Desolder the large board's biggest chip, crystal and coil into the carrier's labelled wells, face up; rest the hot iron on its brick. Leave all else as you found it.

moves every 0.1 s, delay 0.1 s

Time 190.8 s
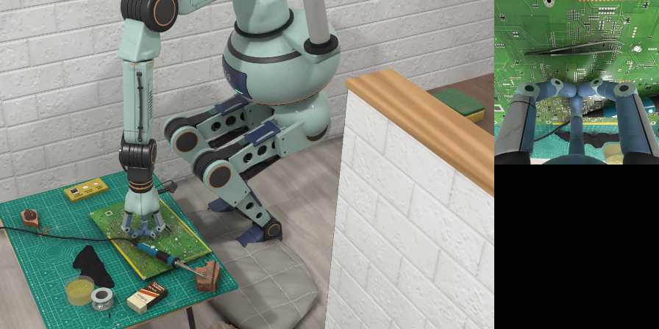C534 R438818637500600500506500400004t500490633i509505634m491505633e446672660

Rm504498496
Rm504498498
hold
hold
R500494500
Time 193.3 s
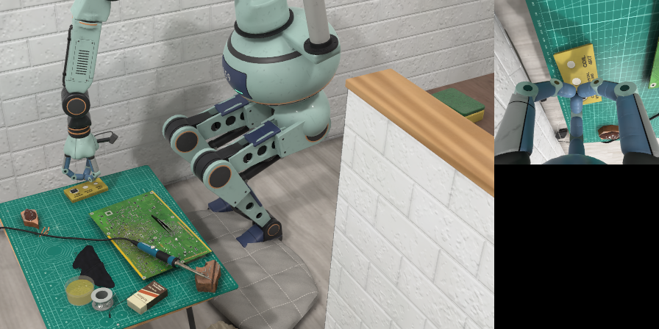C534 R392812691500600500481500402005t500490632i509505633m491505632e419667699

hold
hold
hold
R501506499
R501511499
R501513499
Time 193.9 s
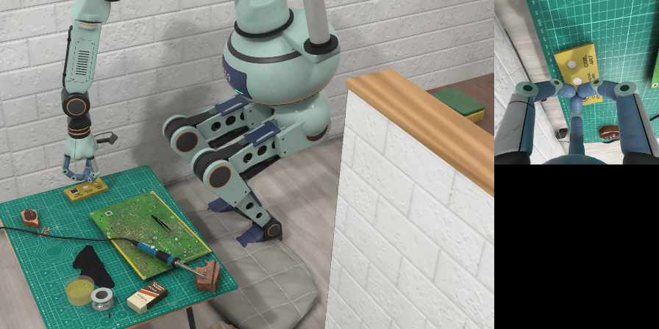C534 R391813691500600500481500402005t500490632i509505633m491505632e419668699

R500511499
R501509500
R500505500
R499503500
R500502500i496498497m503498498
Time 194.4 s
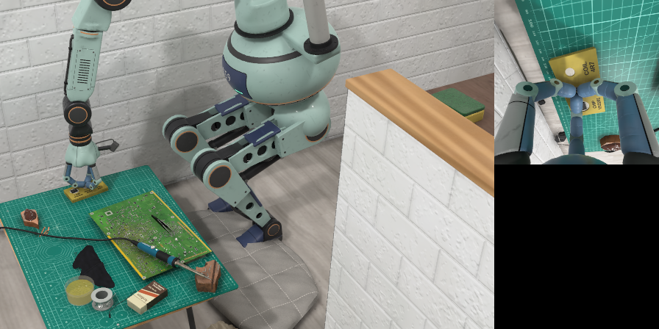C534 R392818691500600500481500402005t500490632i509505633m491505632e419673699

Rt500501499i499499499m501499499
Rt500499500i501501500m499501500
Rt500496500i503502500m497502500
Ri503502500
Ri503502500m497502500
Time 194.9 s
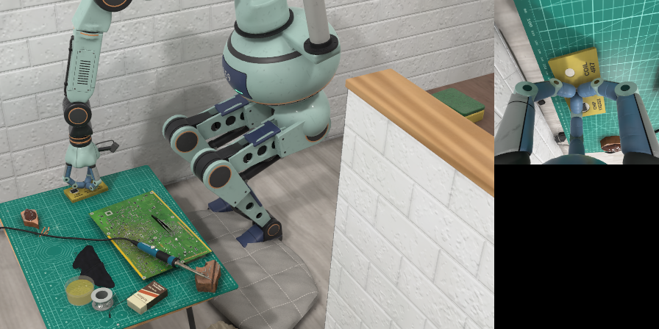C534 R392819691500600500481500402007t500489632i510505632m490506632e419674699

hold
hold
hold
R501493499
R502485497t500498500i501501500m499501500
R505478494
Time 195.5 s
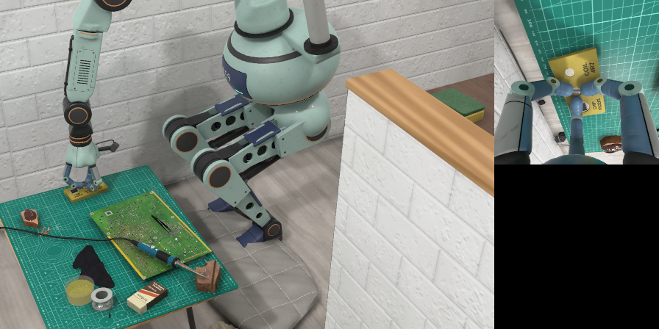C534 R392818691500600500481500402013t500486632i513507633m487507632e419672699

R509476489500501500500
R515482482500502500500
R522492475500503500500
R529498467500505500500
R535500460500506499500
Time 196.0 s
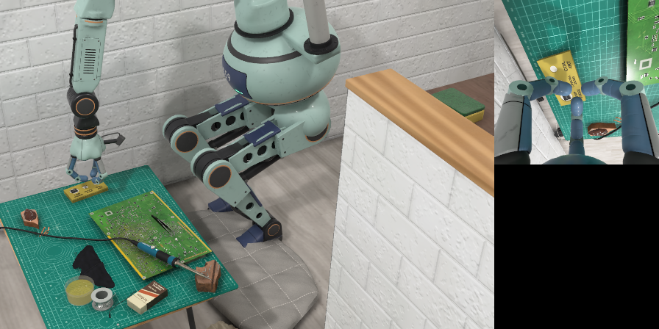C534 R398809683499600500478500402016t500484632i514508633m487508632e422662693

R538500455500507499500
R539500454500507500500
R539500455500507500500
R541500454500507500500
R540500455500507500500
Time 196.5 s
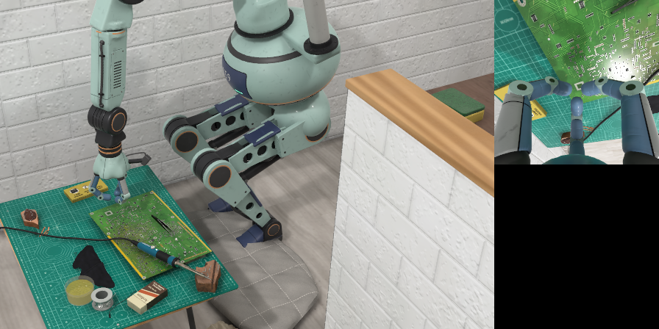C534 R418808660500600500467500406016t500484632i514508633m486508632e433661676

R540500455500507500500
R536500459499507499500
R532501463499506499500
R524503472499504500500
R517506481500503500500
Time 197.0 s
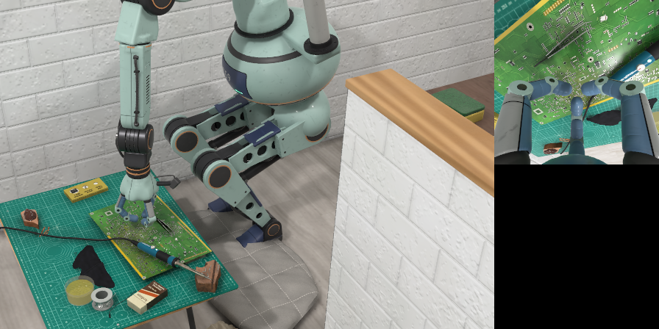C534 R438808637500600500455500411016t500484632i514508633m486508632e447662661

R510507490
R505507494
R502505498
R501503499
hold
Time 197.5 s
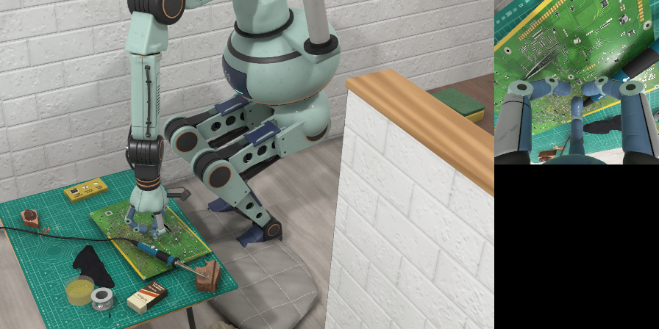C534 R443812631500600501453501412016t500484632i514508633m486508632e451666657

hold
hold
R500507500500501500500
R500514500
R501515500500501500500
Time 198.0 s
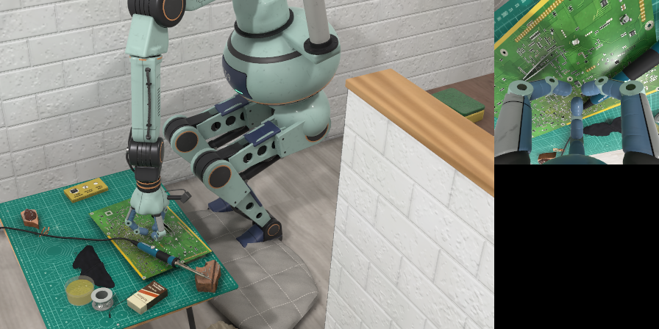C534 R443814631500600500452500412016t500484632i514508633m486508632e451667657

R500511500
R500507500
R500504500
hold
hold
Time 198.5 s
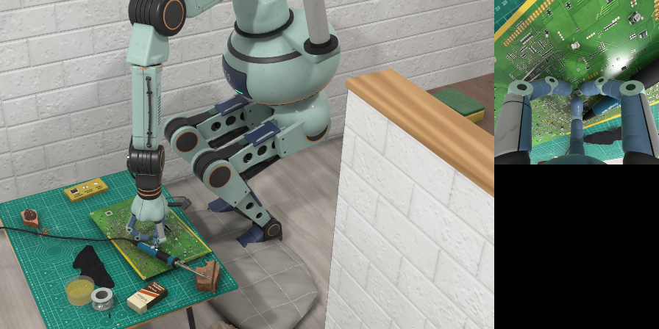C534 R444818631500600500452500412016t500484632i514508633m486508632e451673657

R500500500t500505500i496497500m504497500
hold
Rt500505500i496497500m504497500
Rt500504500i495498500m504498500
Rt500504500i495498500m504498500
Rt500504500i495498500m504498500
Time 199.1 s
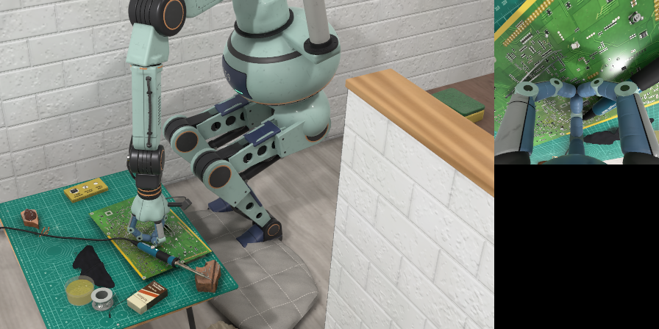C534 R444818631500600500452500412004t500490632i509505633m491505633e451673657

Rt500501499i498499498m502499498
Rt500502497i495497495m505497495
hold
hold
Ri496498497m504498497
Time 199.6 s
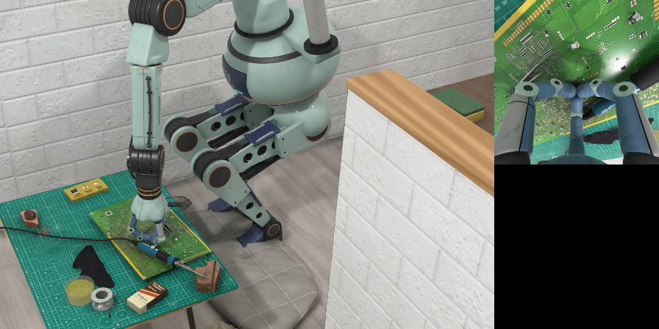C534 R444818631500600500452500412003t500490632i508504632m492505632e451673657

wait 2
R500495500
R499489501
R497481505
R494477510
R488482517
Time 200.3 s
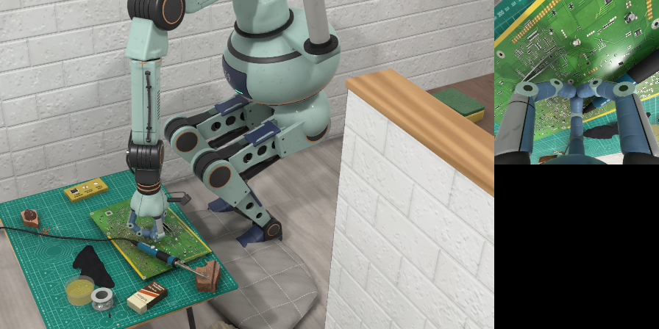C534 R443814632500600500452500412003t500490632i508504632m492505632e451668657

R483491525
R475496535
R469499543
R466500546
R465501549
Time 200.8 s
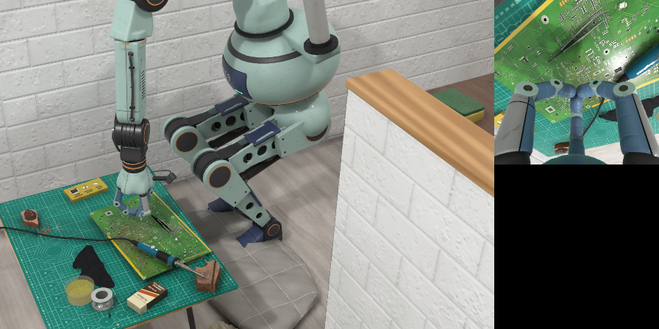C534 R432808647500600500452500412003t500490632i508504632m492505632e441661666

R465501549
R463500550
R463500550
R464500549
R466500546
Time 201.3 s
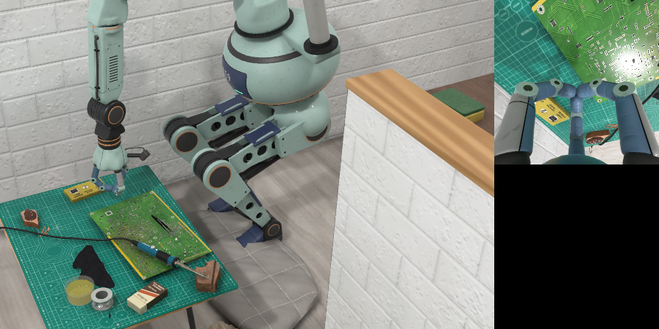C534 R413808674500600500451500413003t500490632i508504632m492505632e427660685

R470500540
R478503532
R486507522
R491508513
R496507506
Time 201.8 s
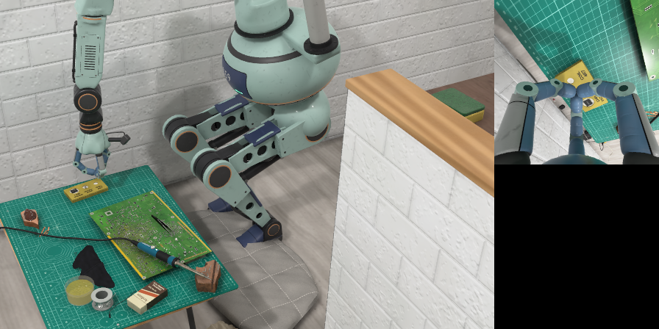C534 R399810693500600500452500413003t500490632i508504632m492505632e419662699

R498505503
Rt500503498m503497497
R500501500
hold
hold
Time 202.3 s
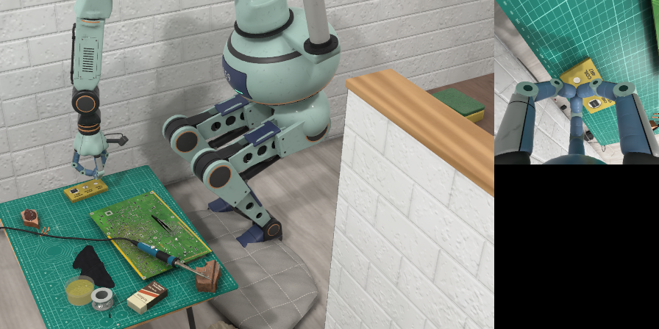C534 R397812695500600500452500412003t500490632i508504632m492505632e418665700

hold
R500506500
R500512501
R500513500
R501511500
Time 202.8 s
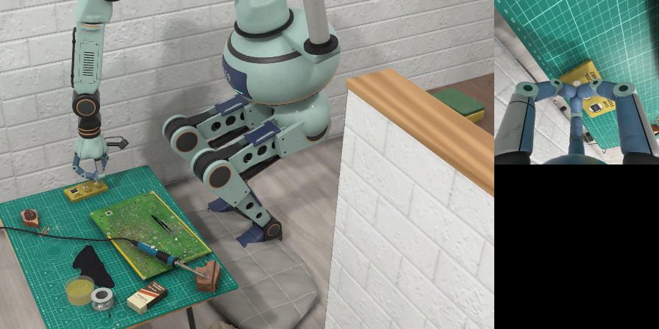C534 R397816696500600500452500412003t500490632i508504632m492505632e418667700

R500508500
R500505500
R500503500
R500502500i498498498m503497498
Rt500501499i499499499m501499499
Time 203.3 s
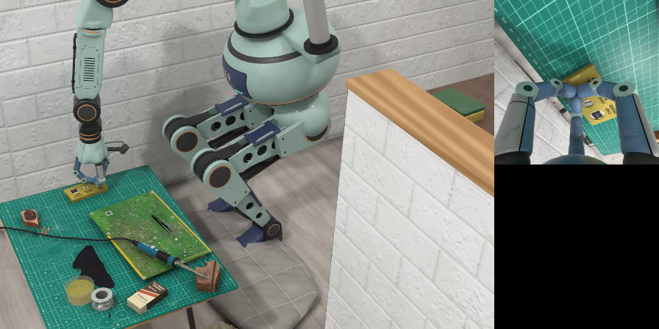C534 R398819696500600500452500412003t500490632i508504632m492505632e418671700

Rt500499500i501501500m499501500
Rt500496500i503502500m497502500
hold
Ri503502500
hold
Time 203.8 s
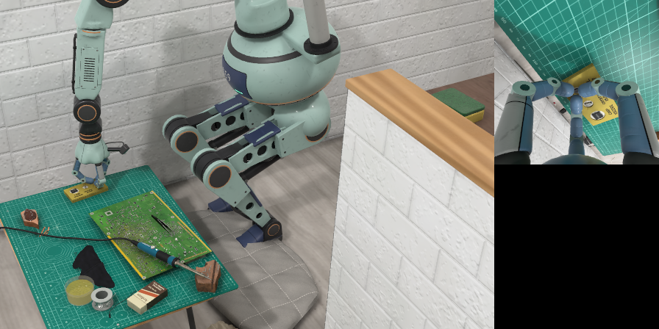C534 R398819696500600500452500412009t500487632i510506632m489506632e418672700

hold
hold
R500492499t500488500i511506500m489506500
R500482500t500480504i521512507m479512507
R500470500t500479509i522513511m478513511
R500461500t500483511m484510510
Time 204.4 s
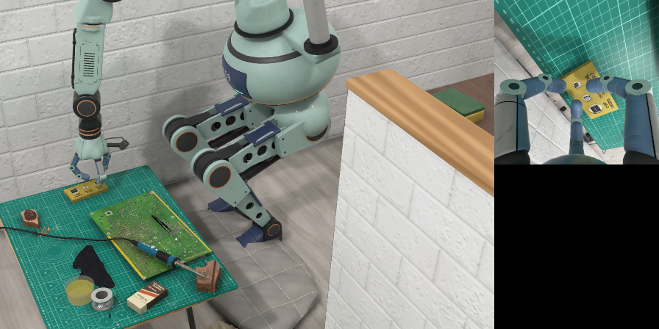C534 R398814696500600500452500412040t500472635i524514636m476514636e418668700

R500463500t500490507
R500471500t500495503
R500481500t500496502
R501489500t500499500
R500494500
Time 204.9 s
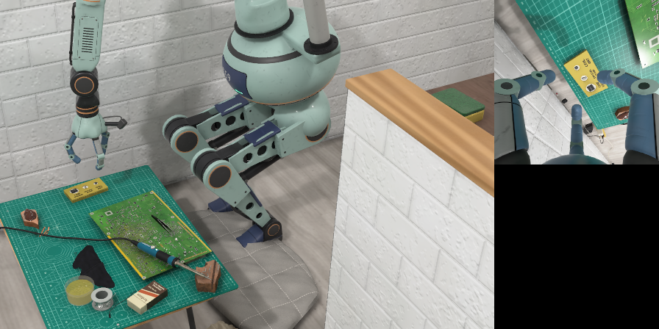C534 R398798695500600500452500412067t500457645i535520643m464521644e420652701

R500497500
R500498500t500501499
hold
hold
hold
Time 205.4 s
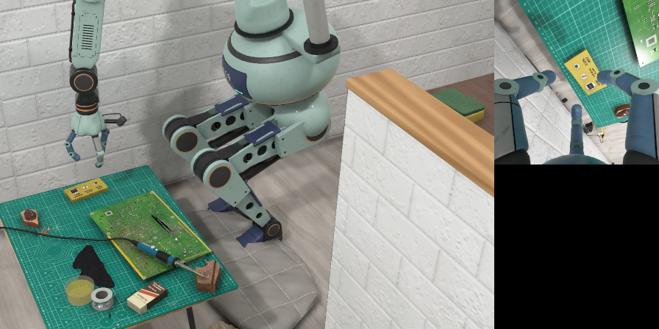C534 R397796695500600500452500412066t500459643i535520643m464521644e421650701

hold
hold
hold
hold
hold
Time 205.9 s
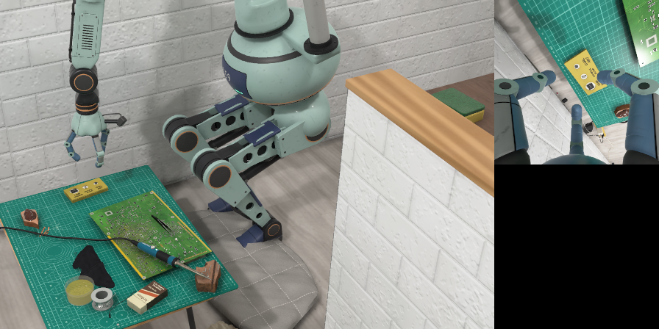C534 R397797695500600500452500412066t500459643i535520643m464521644e421650701

done
